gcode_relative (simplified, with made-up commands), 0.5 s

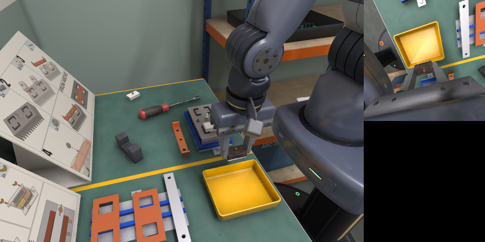R 315 -4 104, 0 0 -100, 100 -4 0, 43. Base. Camera 510 293 471, -19 -74 -64, -96 28 -3

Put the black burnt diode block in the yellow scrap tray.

G91 G1 X2.3 Y34.7 Z-70.8 A-0.2 B0.2 C0.0 S33.7
